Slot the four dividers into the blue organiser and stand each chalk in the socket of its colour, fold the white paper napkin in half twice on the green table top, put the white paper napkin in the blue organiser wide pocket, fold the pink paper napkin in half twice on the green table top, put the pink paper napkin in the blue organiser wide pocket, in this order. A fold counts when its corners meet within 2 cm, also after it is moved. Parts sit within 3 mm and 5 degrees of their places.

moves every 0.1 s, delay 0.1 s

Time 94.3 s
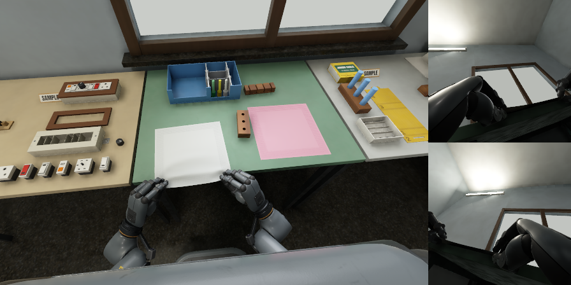C556 R511647315424518562495403523000t517536623i524552624m506553625r487541561e582615217 L463645308554516582505597478000t516462624i524448625m506450626r487460563e411608202

R499483506482500497500 L499484506482500497500
R499480507480500497500 L499482507480500497500
R499480508479500497500 L498481509479499497500r500500499
R498481510478501497500 L498481511479499497500
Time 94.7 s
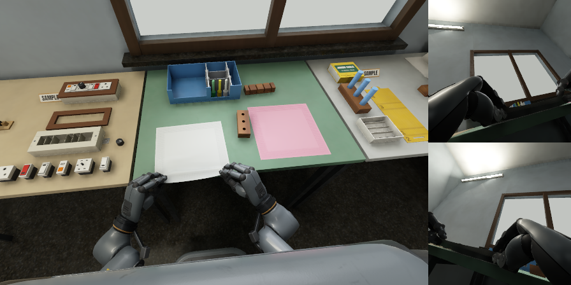C556 R510641317425536555491412546000t517536623i524552624m506551625r487541561e586611211 L462639311556534576508588454000t516462624i524448625m506450625r487459562e409602194

R498481512478501496500 L499482512478500497500
R498482513479500496500 L498483512478500497500
R498482515479500497500 L498484513479500497500
R498484516479500497500 L498485515479500497500
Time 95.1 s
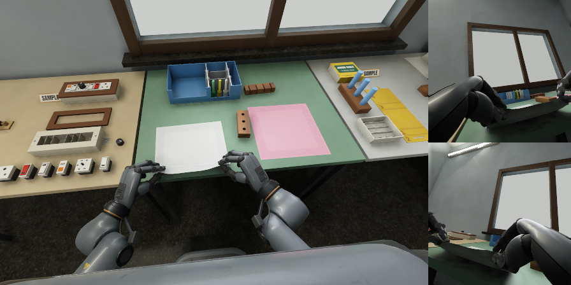C556 R509634322428556540487432572000t517536623i524551624m506551625r487541561e591608211 L462632315558554561512569428000t516462624i524448625m506450625r487459561e413599188

R498485517479500496500 L498486517479500497500
R497486519479500496500 L498487518478500497500
R497487520479500497500 L498489518478500497500
R497489519478500497500 L498490518478500497500
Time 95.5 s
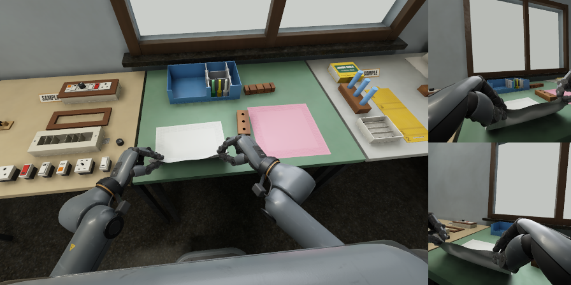C556 R508627329431569521485458589000t517536623i524551624m506551625r487541561e598609225 L461626322561567542514543411000t516462624i524448625m506450625r487459561e421608192

R497491519478500496500 L497492518478500497500
R497493520479500496500 L497494518479501497500
R498494521479500496500 L497495519479501497500
R498495521479500496500 L497496520478500497500
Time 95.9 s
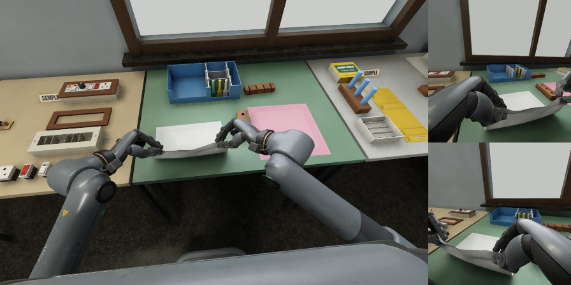C556 R507623336434575498485489598000t517536623i524551624m506551625r487541561e603608248 L460623328565574519515512402000t516462624i524448625m506450626r487459561e418615210

R497496521479500496500 L498497521478500497500
R497498522479500496500 L497498521478501497500
R497499523479500497500 L497499521479501497500
R497501524478500497500 L497501522479500497500
